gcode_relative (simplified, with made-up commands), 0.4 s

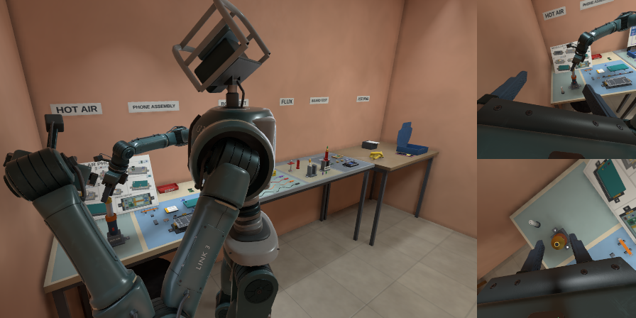R 520 -223 219, 43 0 -90, 2 -100 1, 50. L 422 174 468, 44 -86 -25, -85 -31 -43, 110. Base. Camera 92 691 637, -11 -95 -29, -99 12 0

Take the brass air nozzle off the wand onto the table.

T1 G91 G1 X0.3 Y-0.3 Z-5.3 A0.0 B0.0 C0.0 S48.3
